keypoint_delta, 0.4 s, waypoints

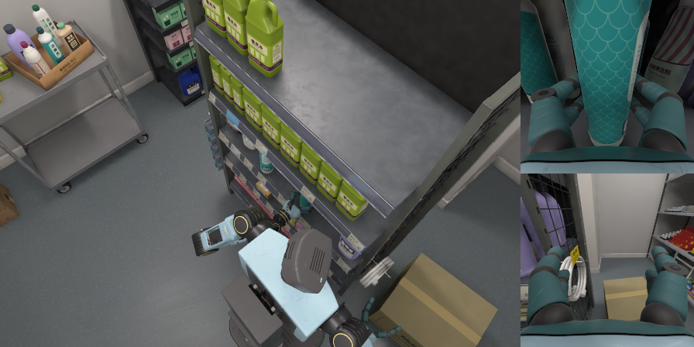R 423 1549 219, 77 0 64, 64 0 -77, 112, tips 19 -67 131, 19 67 130, -19 67 130, -19 -67 131. L 168 1554 725, 75 0 66, 66 0 -75, 56, tips 18 36 130, 19 -37 131, -19 -36 131, -19 36 131. Base. Camera 1655, -3 88 48, 100 3 0

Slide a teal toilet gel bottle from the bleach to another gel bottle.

R500500500t500499500i500500500m500500500r500500500 L495499526397501612379500533t500477495i500535490m500536489r500466489 B500500500
